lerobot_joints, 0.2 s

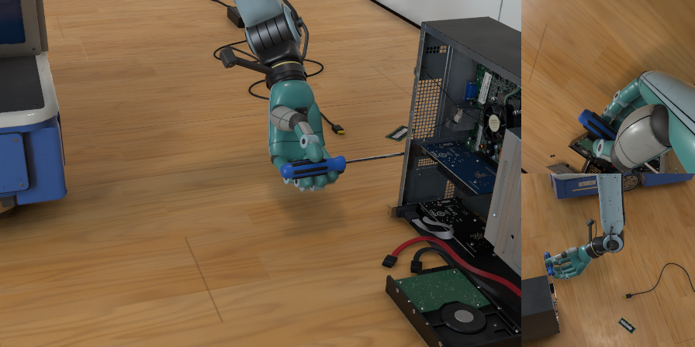R joints -94 107 25 20 -66 60 -39, 436 611 93, 100 5 -1, 0 -9 -100, 18, tips 18 39 148, 25 76 150, 4 74 150, -15 71 144, -33 71 130. Camera 1283 236 573, -83 29 -47, 32 95 3
{"j1.pos": -94.0, "j2.pos": 107.1, "j3.pos": 24.6, "j4.pos": 19.8, "j5.pos": -66.2, "j6.pos": 60.2, "j7.pos": -39.4, "grip.pos": 16, "thumb_x.pos": 18.4, "thumb_y.pos": 38.8, "thumb_z.pos": 147.6, "index_x.pos": 25.4, "index_y.pos": 75.6, "index_z.pos": 149.5, "middle_x.pos": 4.1, "middle_y.pos": 74.0, "middle_z.pos": 149.6, "ring_x.pos": -15.2, "ring_y.pos": 71.5, "ring_z.pos": 144.3, "little_x.pos": -32.6, "little_y.pos": 71.2, "little_z.pos": 129.9}

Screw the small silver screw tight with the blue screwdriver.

{"j1.pos": -93.9, "j2.pos": 107.1, "j3.pos": 24.4, "j4.pos": 19.7, "j5.pos": -66.1, "j6.pos": 60.2, "j7.pos": -39.5, "grip.pos": 3, "thumb_x.pos": 17.5, "thumb_y.pos": 53.8, "thumb_z.pos": 142.6, "index_x.pos": 25.2, "index_y.pos": 68.0, "index_z.pos": 147.3, "middle_x.pos": 4.8, "middle_y.pos": 68.1, "middle_z.pos": 146.7, "ring_x.pos": -14.9, "ring_y.pos": 69.9, "ring_z.pos": 144.0, "little_x.pos": -32.5, "little_y.pos": 71.2, "little_z.pos": 129.9}
